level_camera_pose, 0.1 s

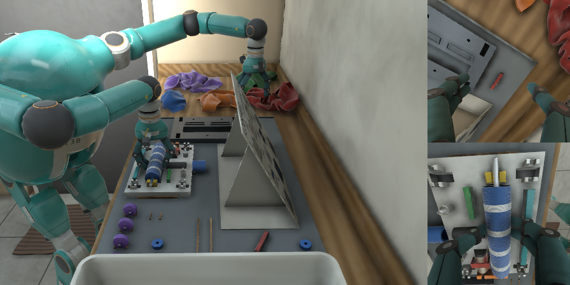R -175 556 873, 0 100 3, -100 0 -2, 37, tips 0 -27 145, 12 27 146, -12 26 147. L 143 471 1198, 0 100 0, 88 0 48, 99, tips 0 59 146, 12 -58 146, -12 -58 147. Base. Camera 606, 0 49 87, 100 0 0
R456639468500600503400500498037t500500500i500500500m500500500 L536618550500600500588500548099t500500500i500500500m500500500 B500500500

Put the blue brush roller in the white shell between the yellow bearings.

R456639468500600503400500498040t500498500i500502500m500503500 L536618550500600500588500548100i500500501
